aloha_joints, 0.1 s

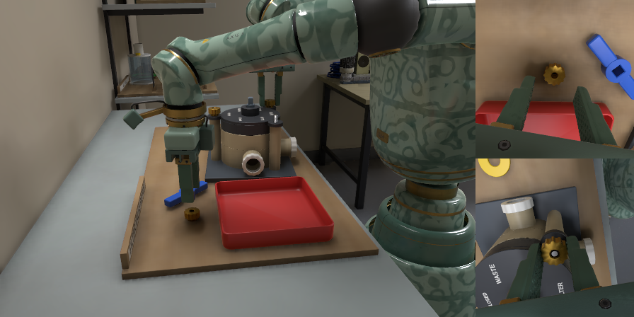R joints 101 24 -88 110 -126 112 142, 433 -54 151, -1 0 -100, -100 4 1, 27. L joints 104 29 -110 61 128 -89 45, 634 247 74, 0 -2 -100, -20 -98 2, 44. Torso joints 251. Base. Camera 622 858 372, -11 -92 -37, -99 12 -2
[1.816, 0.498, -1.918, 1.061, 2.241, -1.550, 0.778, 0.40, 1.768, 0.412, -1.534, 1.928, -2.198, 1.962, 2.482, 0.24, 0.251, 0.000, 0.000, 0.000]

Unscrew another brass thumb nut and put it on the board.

[1.815, 0.496, -1.918, 1.058, 2.242, -1.551, 0.777, 0.40, 1.822, 0.414, -1.592, 1.928, -2.130, 1.892, 2.039, 0.16, 0.251, 0.000, 0.000, 0.000]
